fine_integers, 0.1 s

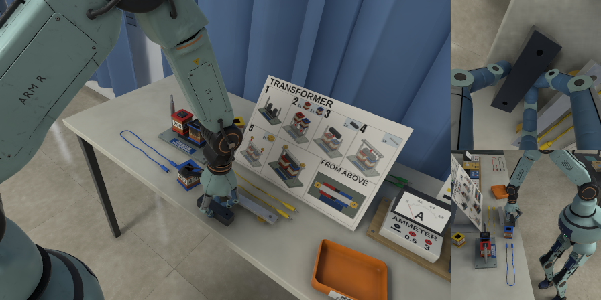R 356 -225 820, 0 0 -100, 96 -29 0, 22, tips 0 -28 146, 8 12 141, -8 12 141. Base. Camera -102 -390 1423, 73 24 -63, 36 -93 5
35589,-22535,81978,25236,18708,72,2233,0,-2849,14639,770,1228,14089,-766,1232,14109,0,0,0

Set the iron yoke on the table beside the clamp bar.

35594,-22484,82231,25226,18690,93,2624,0,-3149,14646,1074,1342,14093,-1073,1345,14114,5,0,-1
